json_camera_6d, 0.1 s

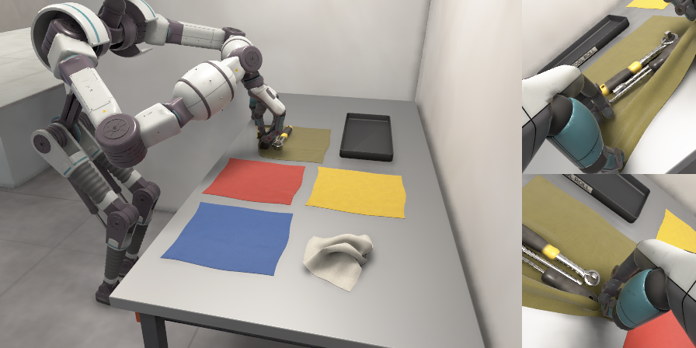R 9 -133 1423, -25 84 48, 94 33 -8, 0, tips 23 57 150, 32 67 154, 6 65 153. L 20 -205 1664, 6 91 41, -91 -12 40, 51, tips 21 -22 153, 30 -94 154, 6 -94 155. Base. Camera 1435, 0 -90 -44
{"right": {"position": [0.009, -0.133, 1.423], "rotation": [0.226, -0.433, 0.873, 0.940, 0.330, -0.080], "gripper": 0.000, "thumb": [0.023, 0.057, 0.150], "index": [0.032, 0.067, 0.154], "middle": [0.006, 0.065, 0.153]}, "left": {"position": [0.020, -0.205, 1.664], "rotation": [-0.413, 0.395, -0.820, -0.908, -0.117, 0.401], "gripper": 0.051, "thumb": [0.021, -0.022, 0.153], "index": [0.030, -0.094, 0.154], "middle": [0.006, -0.094, 0.155]}, "base": [0.000, 0.000, 0.000]}

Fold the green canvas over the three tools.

{"right": {"position": [0.009, -0.133, 1.423], "rotation": [0.226, -0.433, 0.873, 0.940, 0.331, -0.079], "gripper": 0.000, "thumb": [0.025, 0.080, 0.138], "index": [0.029, 0.048, 0.145], "middle": [0.007, 0.059, 0.149]}, "left": {"position": [0.018, -0.203, 1.665], "rotation": [-0.413, 0.401, -0.818, -0.909, -0.127, 0.397], "gripper": 0.043, "thumb": [0.021, -0.028, 0.152], "index": [0.030, -0.090, 0.153], "middle": [0.006, -0.091, 0.154]}, "base": [0.000, 0.000, 0.000]}
